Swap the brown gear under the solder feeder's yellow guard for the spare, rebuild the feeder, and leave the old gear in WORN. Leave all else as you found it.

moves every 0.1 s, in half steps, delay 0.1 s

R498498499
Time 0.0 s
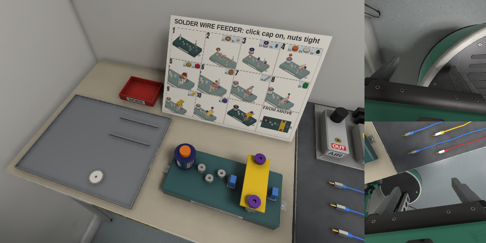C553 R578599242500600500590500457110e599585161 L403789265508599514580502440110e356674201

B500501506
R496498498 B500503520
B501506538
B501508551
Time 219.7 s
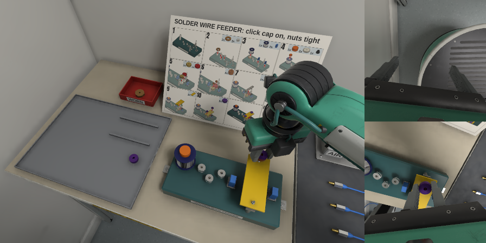C553 R536615310500600500599500517025e591565235 L384754258505599515591502459110e352639184

R499506497
R498506499
R498506499
R498508499
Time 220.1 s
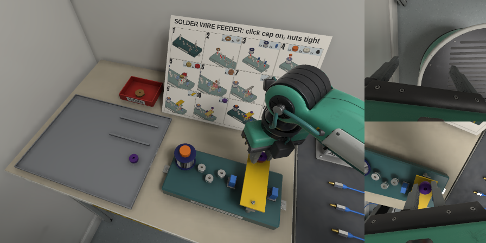C553 R536617310500600500599500517025e591565235 L384754258505599515591502459110e352639184

R498510499
R498508499
hold
hold
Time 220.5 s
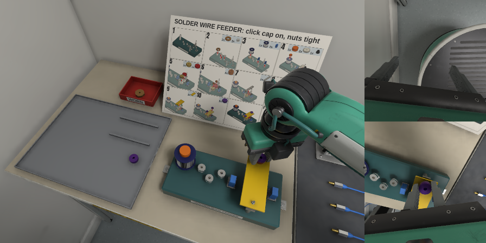C553 R536619309500600500599500517025e591566235 L384754258505599515591502459110e352639184

R496500498500534500500
R496500498500570500500
R496500498500596500500e499500502
R496500498500610500500
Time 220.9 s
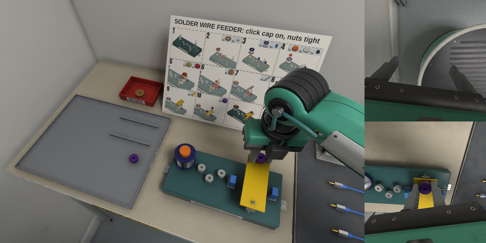C553 R536619309500600500597500474025e591566235 L384754258505599515591502459110e352639184

R496500498500616500500
R496500500502614501500
R496500500502618501500
R496500500502618501500
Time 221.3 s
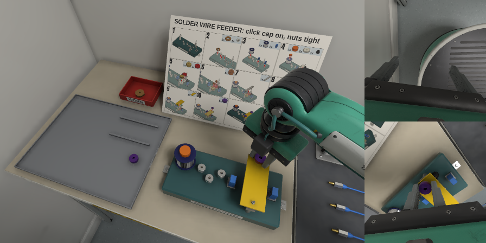C553 R536619309500600500543500410025e591568235 L384754258505599515591502459110e352639185

R496500500502618501500e500502500
R496500500502618501500
R496500500502616501500
R496500500502616501500
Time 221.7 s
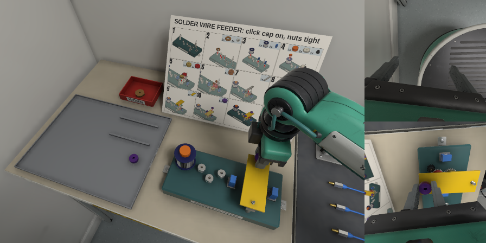C553 R536619310500600500469500405025e591568235 L384754258505599515591502459110e352639184

R496500500502618501500
R496500500502618501500e501502498
R496500500502616501500
R496500500502616501500
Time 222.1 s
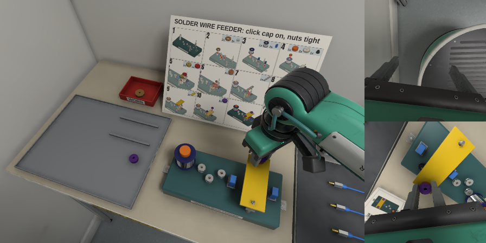C553 R536619310500600500404500473025e591569235 L384754258505599515591502459110e352640184

R496500500500616500500
R496500500500618500500
R496500500502618501500
R496500500500616500500e501502498
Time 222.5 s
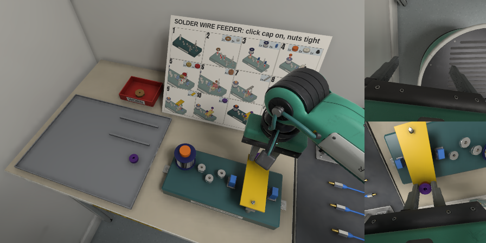C553 R536619310500600500417500556025e591572235 L384754258505599515591502459110e352640184

R496500500500616500500
R496500500500618500500
R496500500500616500500
R496500500500612500500
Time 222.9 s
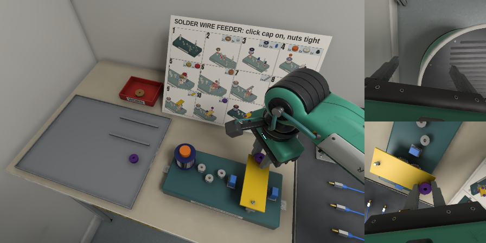C553 R536619309500600500488500599025e590573235 L384754258505599515591502459110e352639185

R496500500500592500500
R496500500500564500500
R496500500500532500500
R496500500500512500500
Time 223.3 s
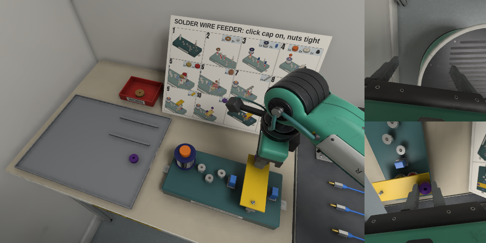C553 R536619309500600500537500593025e590574235 L384754258505599515591502459110e352639185

hold
hold
R498498499
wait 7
R498498499500500500510
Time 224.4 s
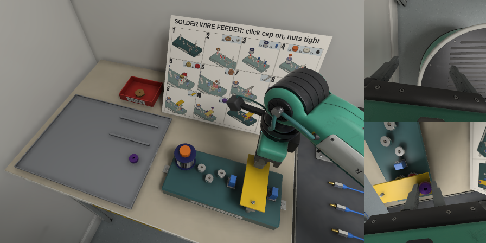C553 R536619309500600500538500592025e590574235 L384754258505599515591502459110e352639184

R498498499500500500508
hold
hold
hold
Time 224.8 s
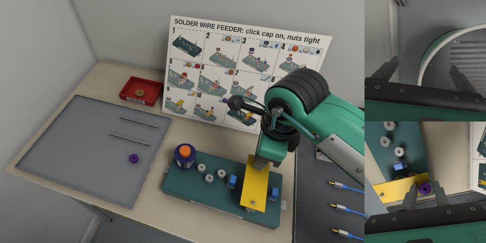C553 R536619310500600500538500592035e590574235 L384754258505599515591502459110e352639184

R496498498500478500500
R496500498500446500500
R498500499500416500500
R498498499500396500500
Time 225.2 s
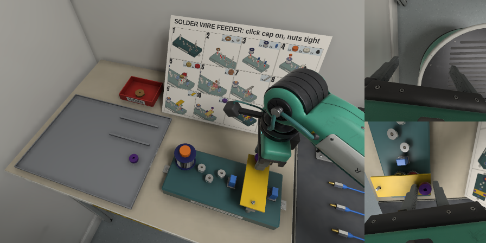C553 R536619310500600500512500599033e590574235 L384754258505599515591502459110e352639184

R498498499500388500500
R496498498501384498500
R496498498501384498500
R498496499500384500500e501490503
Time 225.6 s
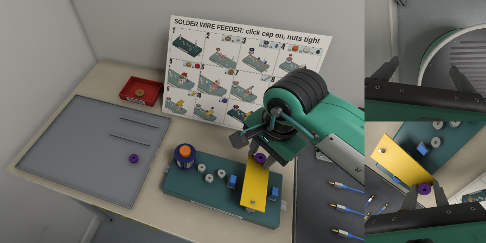C553 R536619310500600500426500567033e590573235 L384754258505599515591502459110e352639184

R498498499500384500500
R499498497500384500500
R499498497500386500500
R498496499500384500500
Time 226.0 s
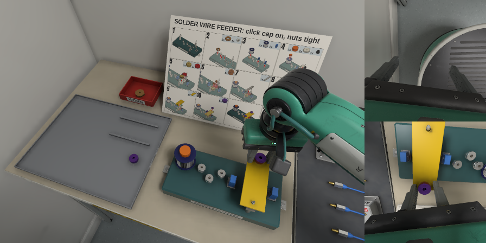C553 R536619310500600500400500498033e590571235 L384754258505599515591502459110e352639184

R498498499500384500500e502488501
R499498497500386500500
R499498497500386500500
R497498497500384500500
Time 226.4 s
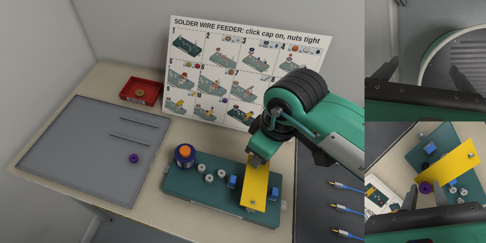C553 R536619310500600500445500417033e591569235 L384754258505599515591502459110e352639185

R496496498500384500500
R498496499500384500500
R498498499500384500500
R499498497500384500500e503490499
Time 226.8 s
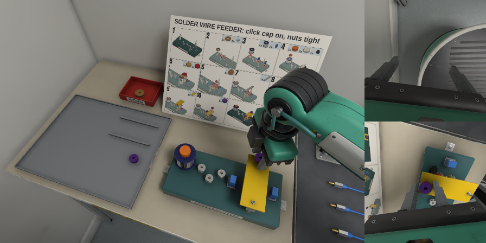C553 R536619310500600500528500404033e591569235 L384754258505599515591502459110e352639185

R499498497500384500500
R498498499501384498500
R498498499501384498500
R498496499500384500500
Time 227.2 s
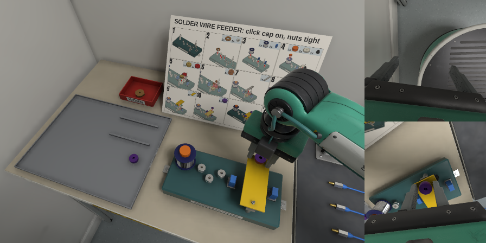C553 R536619310500600500592500460033e591567235 L384754258505599515591502459110e352639184

R499498497500400500500
R499498497500428500466
R498498499500456500500
hold
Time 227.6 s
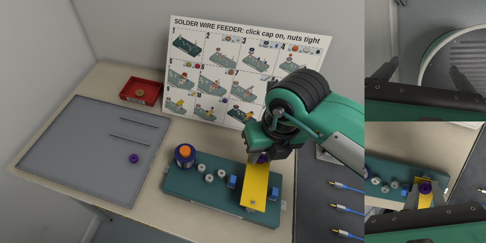C553 R536619310499600500599501513026e591567235 L384754258505599515591502459110e352639184

R496498498501496498500
hold
R496498498500522500500
R496498498500554500500e498498504
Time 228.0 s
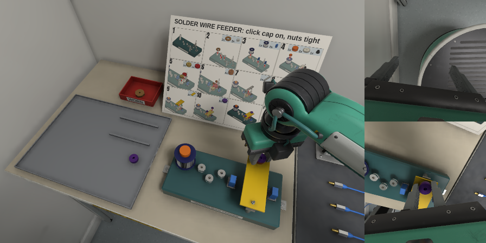C553 R536619310500600500599500511026e591567235 L384754258505599515591502459110e352639184

R496498498500584500500
R496498498500604500500
R496498498500612500500
R496498498500616500500e499502502
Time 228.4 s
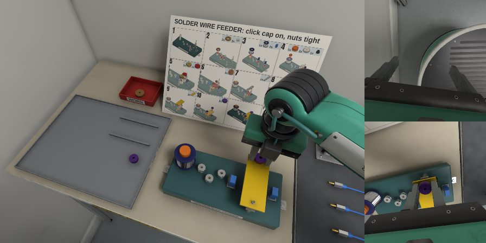C553 R536619310500600500582500443026e591568235 L384754258505599515591502459110e352639184

R496498498500616500500
R496498498500616500500
R496498498500616500500
R496498498502618501500
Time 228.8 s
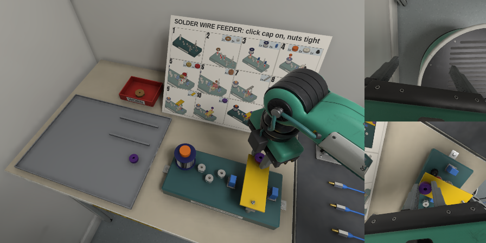C553 R536619310501600500509500400026e591569235 L384754258505599515591502459110e352639184

R496498500502616501500e500502500
R496498500502616501500
R496498500502616501500
R496498500502616501500
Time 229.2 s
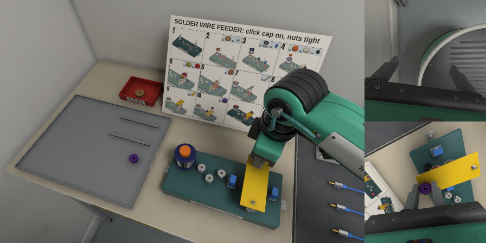C553 R536619309500600500430500428026e591570235 L384754258505599515591502459110e352639184

R496498500502616501500
R496498500502616501500
R496498500502616501500e500500500
R496498500502616501500
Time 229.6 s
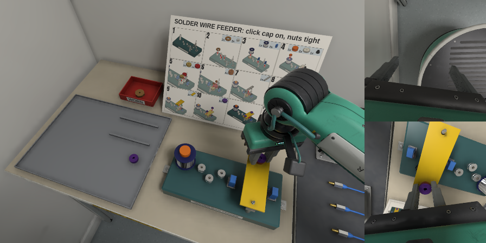C553 R536619309500600500400500507026e591571235 L384754258505599515591502459110e352639184

R496498500502616501500
R497498501502616501500
R497498501502616501500
R497498501500616500500
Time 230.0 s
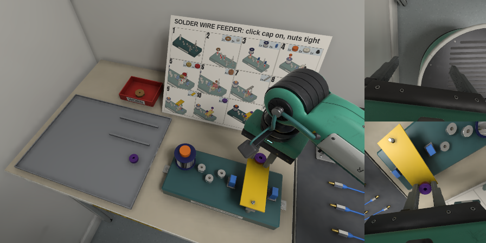C553 R536619309500600500433500574026e590572235 L384754258505599515591502459110e352639184

R497498501500616500500
R497498501503614499500e500502500
R497498501503598499500
R497498501502574501500
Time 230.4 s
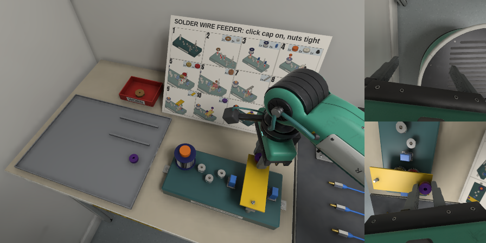C553 R536619309500600500518500598026e590574235 L384754258505599515591502459110e352640184

R497498501502544501500
R497498501500518500500
hold
hold
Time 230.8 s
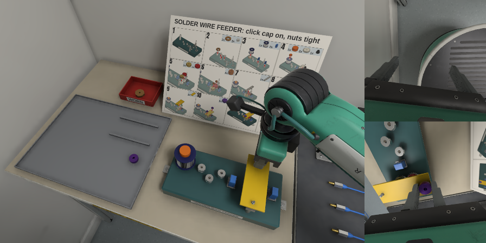C553 R536619309500600500539500592026e590574235 L384754258505599515591502459110e352640184

R498498499500500500500
hold
hold
hold
R498498499500500500500
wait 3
R498498499500500500510
R498498499500500500508
R498498499500498500500
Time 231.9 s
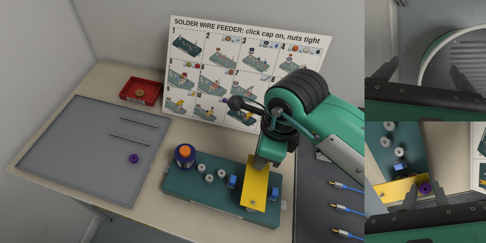C553 R536619310500600500539500592034e590574235 L384754258505599515591502459110e352640184

R496498498500474500500
R496496498500442500500
R496496498500414500500
R498498499501394498500
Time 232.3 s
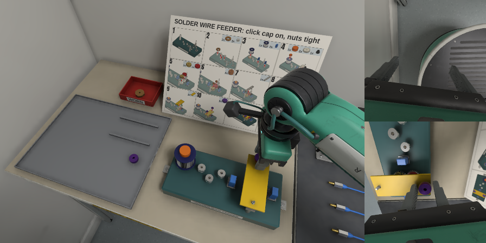C553 R536619310500600500510500599034e590574235 L384754258505599515591502459110e352640184

R498498499501386498500
R498498499500384500500
R498498499500384500500
R498498499500384500500e502490501
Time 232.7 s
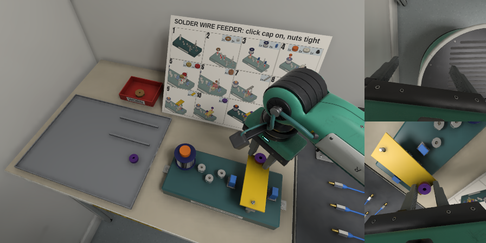C553 R536619310500600500432500574034e590573235 L384754258505599515591502459110e352640184

R497498497500384500500
R497498497500384500500
R498498499500384500500
R498498499500386500500
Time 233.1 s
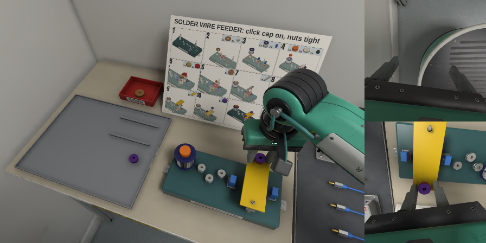C553 R536619310500600500400500496034e591571235 L384754258505599515591502459110e352639184

R498498499500384500500e502490501
R499498497500384500500
R499496497500384500500
R499498497500384500500
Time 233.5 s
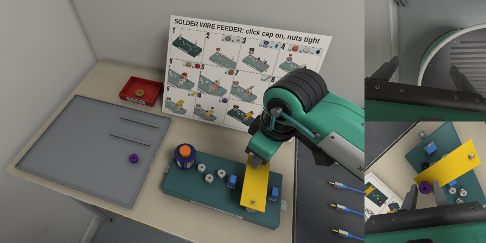C553 R536619310500600500447500415034e591570235 L384754258505599515591502459110e352639184

R498498499500384500500
R498498499500386500500
R497498497500384500500e503490499
R497498497500384500500
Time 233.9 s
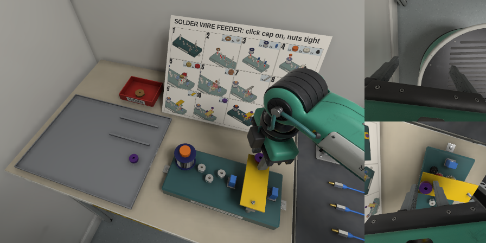C553 R536619310500600500531500405034e591568235 L384754258505599515591502459110e352640184

R498496499500386500500
R498498499501384498500
R498498499501382498500
R498498499500384500500
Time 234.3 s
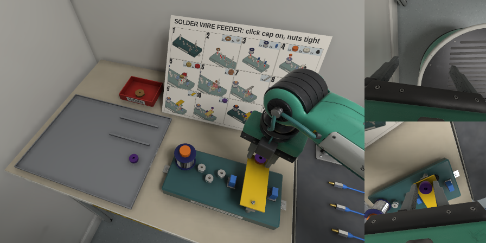C553 R536619310500600500592500462034e591567235 L384754258505599515591502459110e352640184

R499498497500404500500
R499498497500430500466
R498498499500460500500e502490501
R498498499500484500500
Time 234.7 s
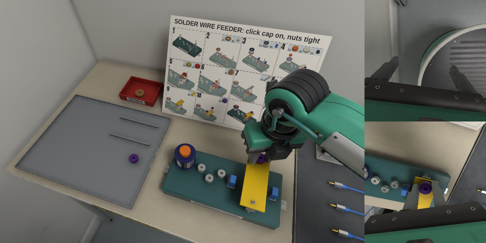C553 R536619310500600500599500516026e591566235 L384754258505599515591502459110e352640184

hold
hold
R496498498500524500500
R496498498500558500500
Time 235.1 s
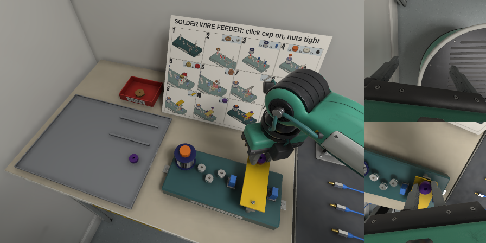C553 R536619310500600500599500511026e592566235 L384754258505599515591502459110e352640184

R496498498500588500500
R496498498500604500500
R496498498500612500500
R496498498500616500500
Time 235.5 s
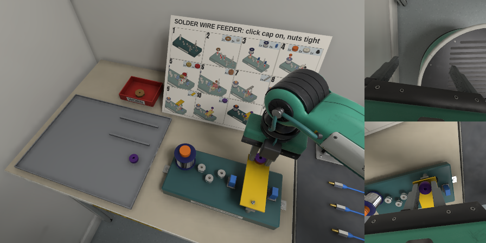C553 R536619310500600500581500441026e591567235 L384754258505599515591502459110e352640184

R496498498500616500500
R496498498500616500500e499502502
R496498498500616500500
R496498500500618500500
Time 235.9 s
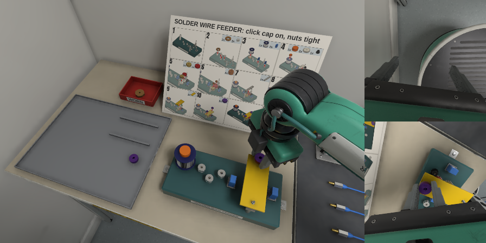C553 R536619310500600500508500400026e591568235 L384754258505599515591502459110e352640184

R496498500502618501500
R496498500502616501500
R496498500502614501500e501500498
R496498500502616501500
